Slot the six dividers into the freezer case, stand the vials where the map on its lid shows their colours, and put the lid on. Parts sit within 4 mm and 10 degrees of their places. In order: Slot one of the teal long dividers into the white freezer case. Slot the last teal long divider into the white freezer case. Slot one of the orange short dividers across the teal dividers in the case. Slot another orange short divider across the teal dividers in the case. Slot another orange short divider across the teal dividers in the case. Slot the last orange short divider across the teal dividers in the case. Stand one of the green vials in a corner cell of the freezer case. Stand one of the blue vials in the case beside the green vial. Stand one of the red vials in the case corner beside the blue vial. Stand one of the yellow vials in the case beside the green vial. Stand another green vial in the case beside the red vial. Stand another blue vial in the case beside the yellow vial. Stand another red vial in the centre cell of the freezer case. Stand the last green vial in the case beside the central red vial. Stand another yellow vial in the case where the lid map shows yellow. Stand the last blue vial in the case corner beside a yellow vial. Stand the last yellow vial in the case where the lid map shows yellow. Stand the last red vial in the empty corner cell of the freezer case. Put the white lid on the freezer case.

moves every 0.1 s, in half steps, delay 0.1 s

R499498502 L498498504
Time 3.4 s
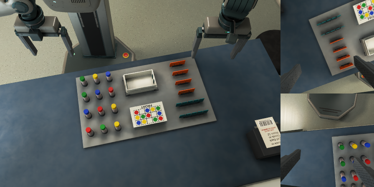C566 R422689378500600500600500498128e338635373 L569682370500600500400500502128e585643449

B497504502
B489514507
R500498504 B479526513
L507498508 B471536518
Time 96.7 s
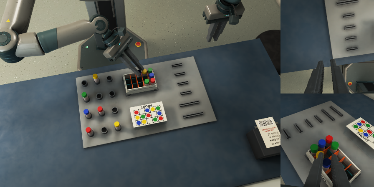C566 R503730381560570462446501416019e382680381 L576699402500600500402500479017e614652476

hold
R497498501500500500510
R497498501500500500509
hold
hold
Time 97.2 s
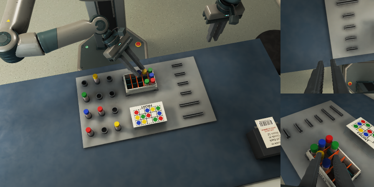C566 R503730381560570462446501416028e382680381 L576699403500600500402500479017e614652476

R497492501
R496466500e496472498
R490438493e492446498
R469426472
R447434448
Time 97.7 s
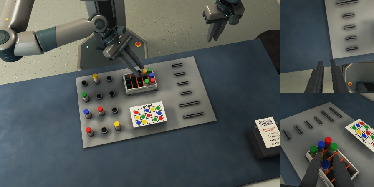C566 R503726381560570462446500416028e382677381 L576699402500600501402500479017e614652476

R425456425
R415480413e400482519
R409496406e398492525
R408502405e403494527 Le499496497
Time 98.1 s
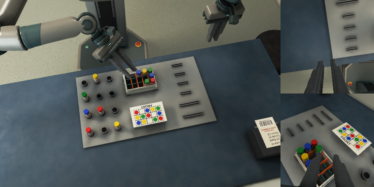C566 R494718371560571462446500416028e370670382 L576699402500600500402500479017e614652476

R406506405499500502500
R406506405
R406506405
R407510407
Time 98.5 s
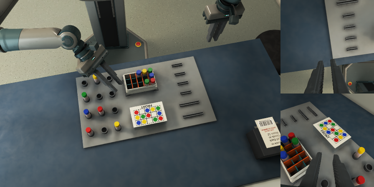C566 R479719355559571462446500416028e354669387 L576699403500600500402500479017e614652476

R418524417e447512524
R432536433e461514517
R456540457
R475538479
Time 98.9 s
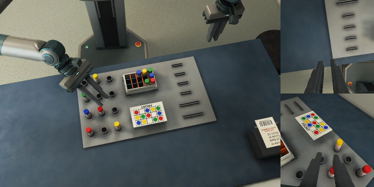C566 R466722341559571462446500416028e345671391 L576699402500600500402500479017e614652476

R490536493
R496536500
R497528501
hold
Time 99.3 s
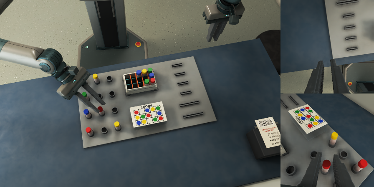C566 R463729338559571462446500416028e343674391 L576699403500600500402500479017e614652476

hold
hold
hold
R499498502500500500472
